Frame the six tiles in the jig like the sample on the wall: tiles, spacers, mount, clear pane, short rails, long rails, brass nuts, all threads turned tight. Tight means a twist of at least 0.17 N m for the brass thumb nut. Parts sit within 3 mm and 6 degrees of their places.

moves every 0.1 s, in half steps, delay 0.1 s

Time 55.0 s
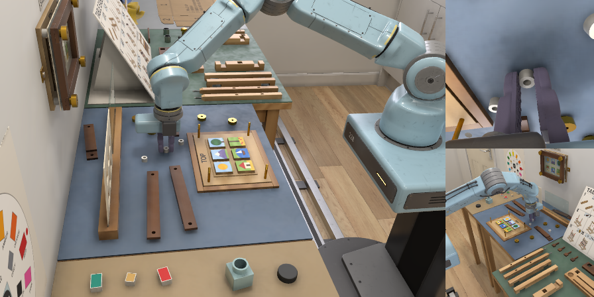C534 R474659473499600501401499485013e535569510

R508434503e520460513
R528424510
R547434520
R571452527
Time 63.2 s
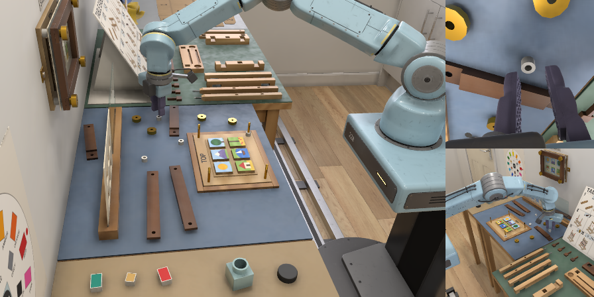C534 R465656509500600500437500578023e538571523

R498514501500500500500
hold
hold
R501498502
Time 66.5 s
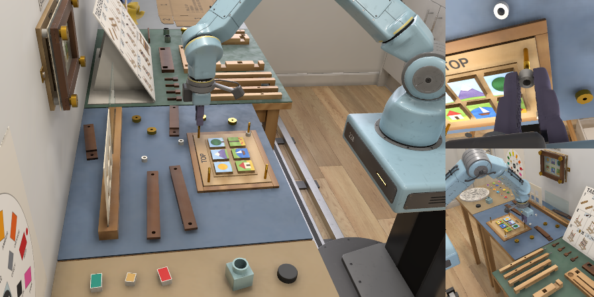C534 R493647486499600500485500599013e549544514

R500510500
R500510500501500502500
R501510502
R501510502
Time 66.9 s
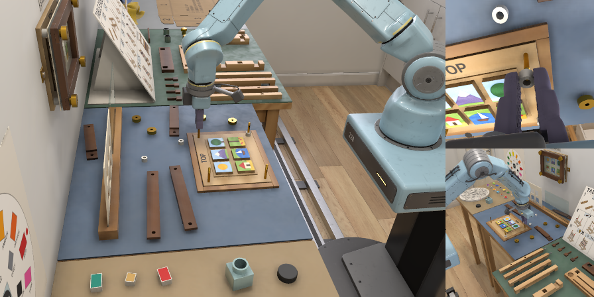C534 R493649486499600500485499599013e548545513

R500512500
R500512500
hold
hold
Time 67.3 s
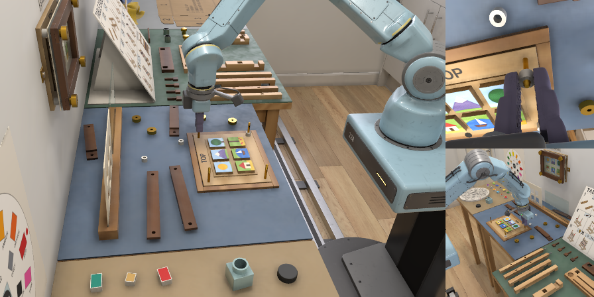C534 R493651486498600500485499599013e547547513

hold
R499516498
R499530498498500501500
R500530500
R501520502500500500510
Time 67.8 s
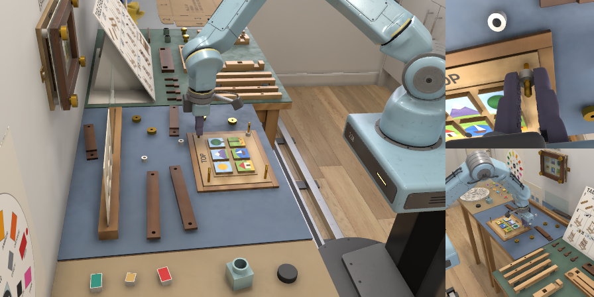C534 R492655486498600500485500599013e546549513

R500512500500500500506
R499504498
hold
hold
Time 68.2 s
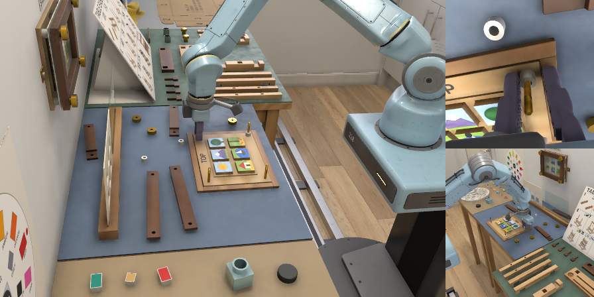C534 R492658486498600500485500599019e545550513

hold
R500472500e512486508
R500444500
R497430499
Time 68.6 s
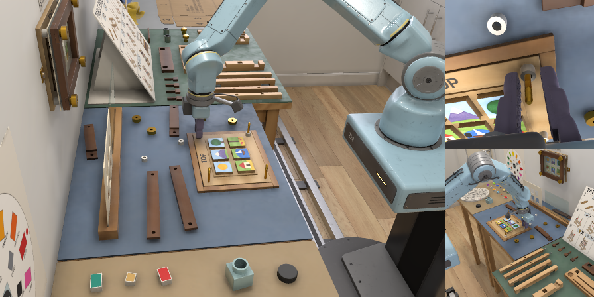C534 R492653486498600500485500599019e546549514

R489436494500500500504
R465460482
R445490470501500497500
R450524473
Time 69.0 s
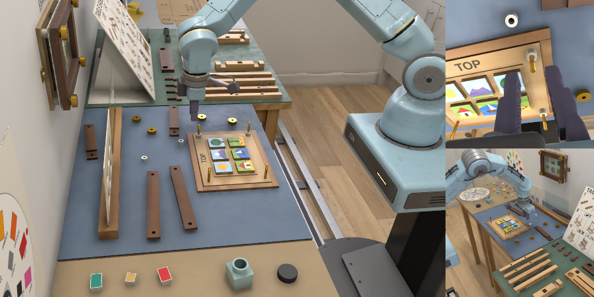C534 R487642483498600500485500599023e549544512

R472540483
R487542494
R495538498
R500522500
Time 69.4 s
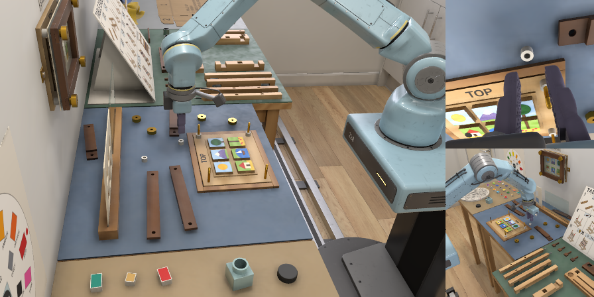C534 R481650480500600500485500599023e542552508

R500506500e499506507
hold
hold
R502520499
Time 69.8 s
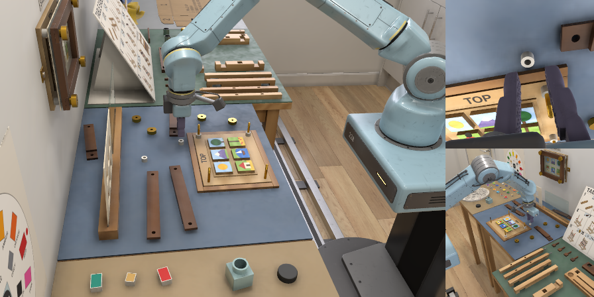C534 R481652480499600500485500599023e541554509

R502536499
R500538500
R500526500
R499514503
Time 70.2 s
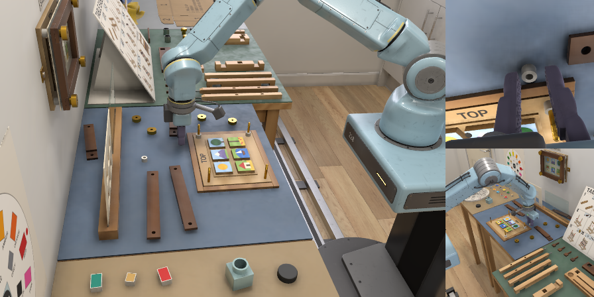C534 R482658480499600500485500599023e539557509

R500504504
hold
hold
R500500500500500500488
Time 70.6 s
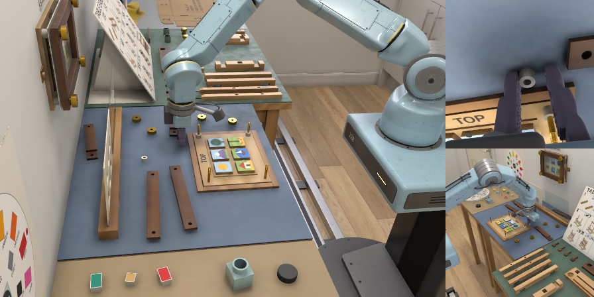C534 R482659480499600500485500599023e539558509

hold
hold
R500500500500500500496
hold
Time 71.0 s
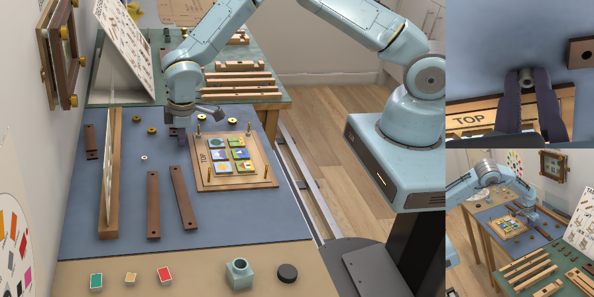C534 R482659480499600500485500599013e539558509

hold
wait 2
R501466497
R503434492
R513422473
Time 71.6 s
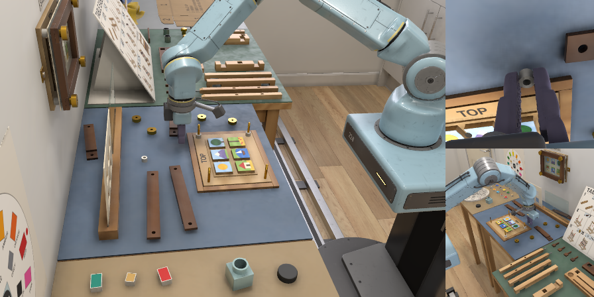C534 R482654480499600500485500599013e540557509

R522432452
R534454428e518464469
R542474412
R543492405
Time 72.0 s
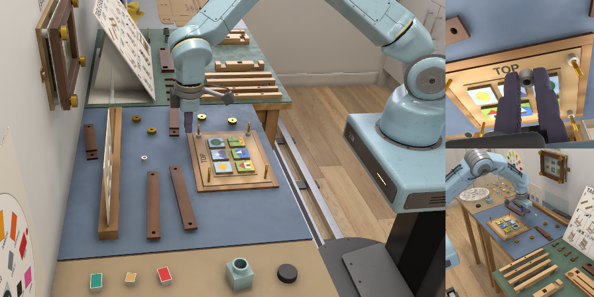C534 R486642470499600500485500599013e545546504

R546498401
R545502404
R543504409e499496449
R528516441
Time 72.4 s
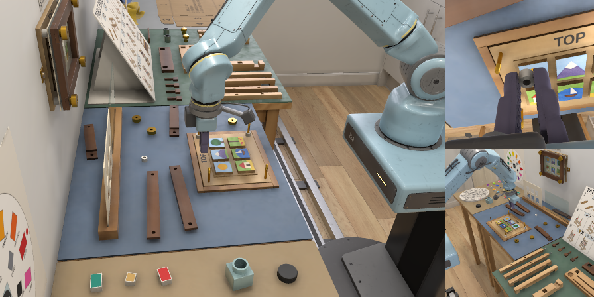C534 R497641446499600500485500599013e546543491

R513528473
R503522492
hold
hold
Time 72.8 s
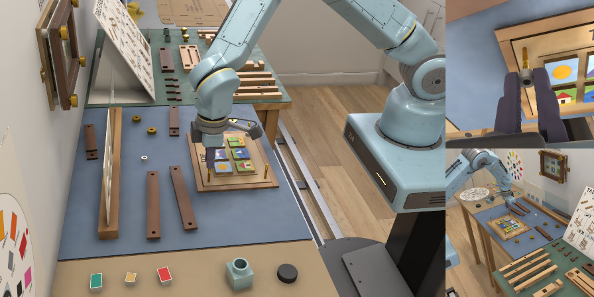C534 R500645440499600500485500599013e544544486

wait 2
R500504500
R500510500
R500512500
R500512500
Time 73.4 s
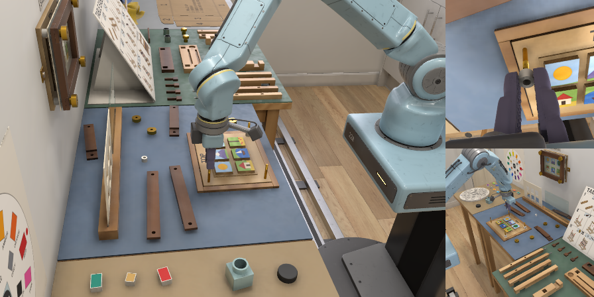C534 R500646440499600500485500599013e544545486

R500510500
R500510500
R500512500
R500512500501500502500
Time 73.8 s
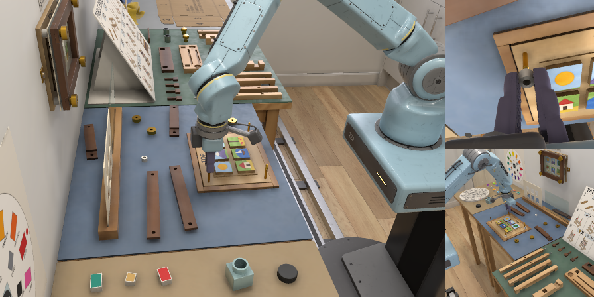C534 R500649440499600500485500599013e543546486

R500512500
R500510500
hold
hold
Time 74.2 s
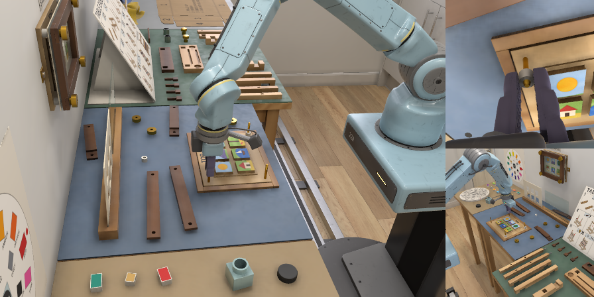C534 R500651440498600500485500599013e542547485

hold
R500516500
R500530500
R500530500
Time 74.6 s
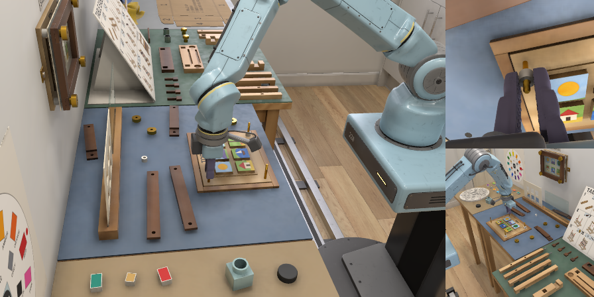C534 R500654440498600500485499599013e542548485

R500520500498500501510
R500510500500500500506
hold
R499500498
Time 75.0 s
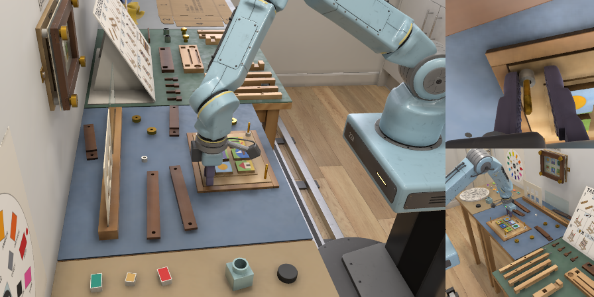C534 R500658440498600500485500599019e540551484

hold
hold
R500468500
R498436501500500500504
R488424507e523464521
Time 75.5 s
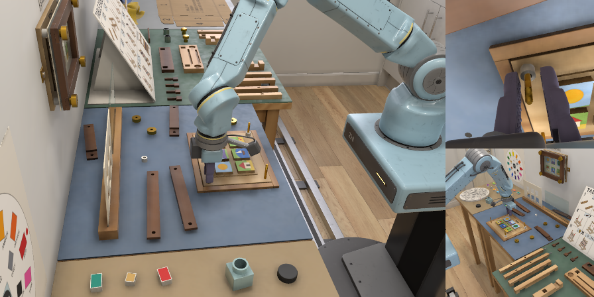C534 R500653440498600500485500599019e541549484

R471434514e514480524
R443460530
R419484539
R408500544
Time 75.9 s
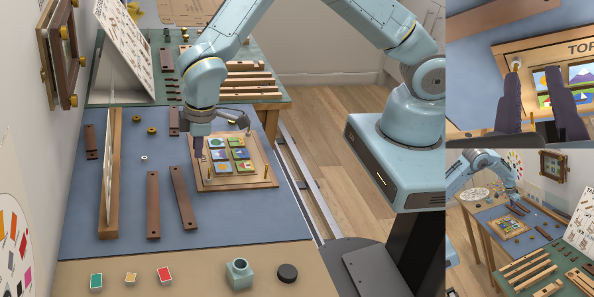C534 R491641445498600500485499599023e544545488

R407502546
R408504546
R410510543499500498500
R429526533
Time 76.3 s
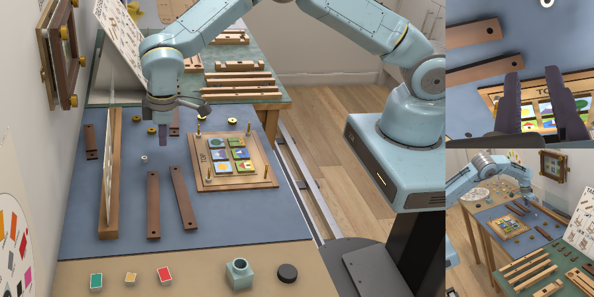C534 R471641455499600500485500599023e537556490

R451540524
R473544513
R490540506
R498524501
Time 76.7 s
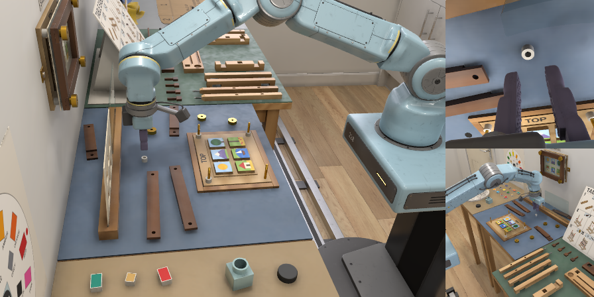C534 R461650459500600500485500599023e532569489

hold
hold
hold
R500518500e496512506
R500536500501500502500e494520507
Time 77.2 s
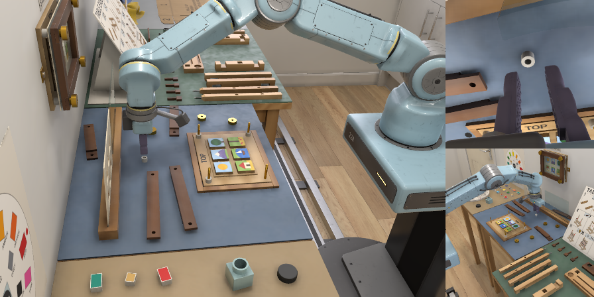C534 R461652460500600500485500599023e531571489

R500538500
R500526500
R499514503
hold
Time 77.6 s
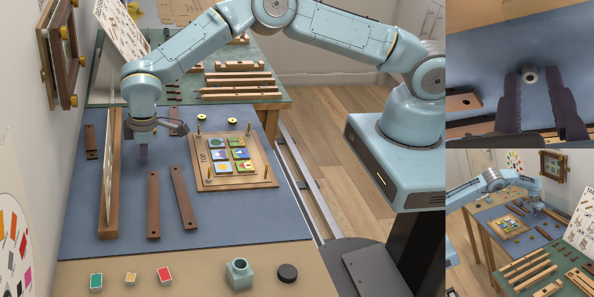C534 R461658459499600500485500599023e530575489

R499500503
R501498502500500500488
R500500500
R500500500
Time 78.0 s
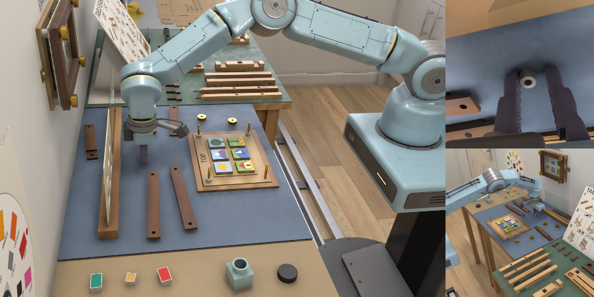C534 R461659460499600500485500599023e530575490

hold
R500500500500500500496
hold
hold
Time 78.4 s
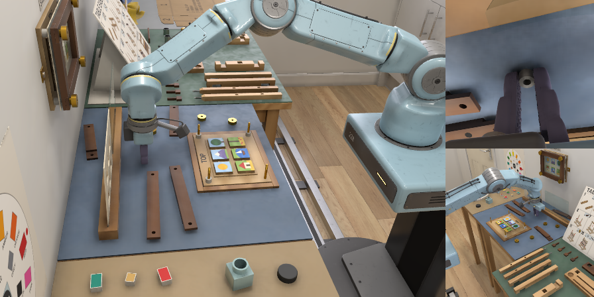C534 R461659460499600500485500599013e530575490

hold
R503470501
R508440499
R522426495
R542434492
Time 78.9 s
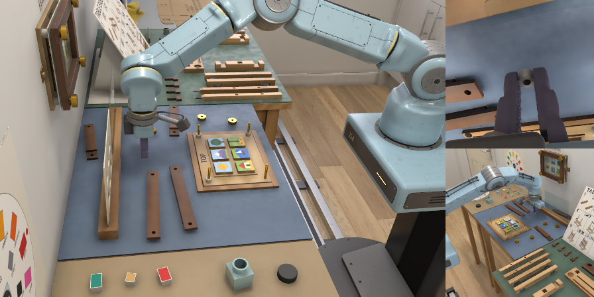C534 R462652460498600500485500599013e531570490

R566450488
R588466482e539424523
R598484480
R598496482
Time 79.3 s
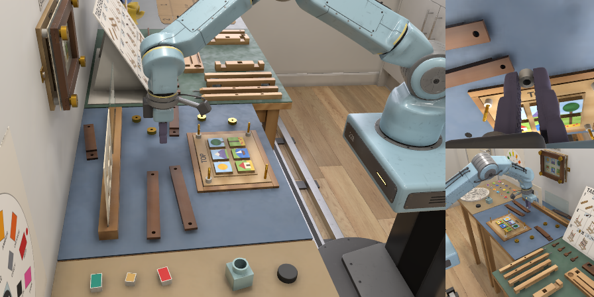C534 R475641457498600500485500599013e539554493

R602500480
R600500481
R600500481
R598500482e536458494
